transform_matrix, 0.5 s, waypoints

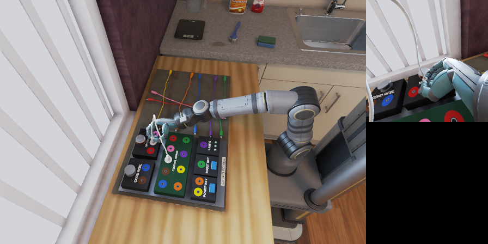R 613 113 962, 44 76 -48, 86 -51 -1, 0, tips 15 28 91, 16 46 93, 4 30 82. Base. Camera 436 521 1623, 9 -61 -79, -99 -14 -1
matrix: 0.253 0.863 0.437 0.613 0.409 -0.505 0.760 0.113 0.877 -0.014 -0.481 0.962; gripper: 0.000; thumb: 0.015 0.028 0.091; index: 0.016 0.046 0.093; middle: 0.004 0.030 0.082
base: 0.000 0.000 0.000

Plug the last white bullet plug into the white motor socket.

matrix: 0.255 0.865 0.433 0.613 0.408 -0.502 0.763 0.118 0.877 -0.018 -0.481 0.951; thumb: 0.016 0.041 0.085; index: 0.018 0.034 0.083; middle: 0.004 0.033 0.087
